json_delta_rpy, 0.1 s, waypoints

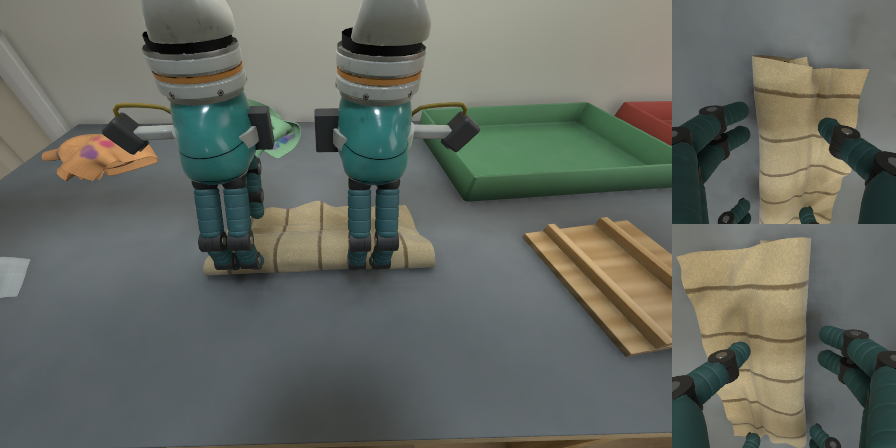R 400 -29 43, -1 1 -100, -100 -5 1, 57, tips 0 -38 145, 12 37 147, -12 37 147. L 400 94 45, -1 0 -100, 100 4 -1, 58, tips 0 38 146, 12 -37 146, -12 -37 147. Base. Head 0 45. Camera 189 0 265, 71 0 -71, 0 -100 0

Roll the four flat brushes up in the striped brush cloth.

{"right": {"position": {"x": 1.1, "y": -0.2, "z": -20.0}, "rotation": {"roll": -0.6, "pitch": -0.5, "yaw": 0.1}, "thumb": {"thumb_x": 0.0, "thumb_y": 0.5, "thumb_z": 0.0}, "index": {"index_x": 0.0, "index_y": 0.4, "index_z": 0.0}, "middle": {"middle_x": 0.0, "middle_y": -0.2, "middle_z": 0.7}}, "left": {"position": {"x": 0.0, "y": -0.1, "z": -19.7}, "rotation": {"roll": 0.0, "pitch": 0.1, "yaw": 0.0}, "index": {"index_x": 0.0, "index_y": -0.4, "index_z": 0.0}, "middle": {"middle_x": 0.0, "middle_y": 0.1, "middle_z": 0.2}}, "base": {"forward": 0.2, "left": -0.1, "turn_left": 0.0}, "head": {"pan": -0.2, "tilt": -0.1}}
